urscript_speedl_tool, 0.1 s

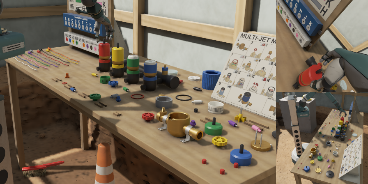R -175 333 1847, 0 100 0, 60 0 80, 65, tips 16 6 124, 24 85 125, 5 86 125. Base. Camera 504, 0 32 95, 100 -1 0

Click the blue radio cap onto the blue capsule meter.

speedl(in_tool([0.147, -0.052, -0.182, -0.01, 0.00, -0.24]), a=5)
rq_move(77)
set_thumb([0.000, 0.017, 0.002])
set_index([0.000, -0.022, 0.001])
set_middle([0.001, -0.026, 0.001])
set_base([0.000, 0.000, 0.00])
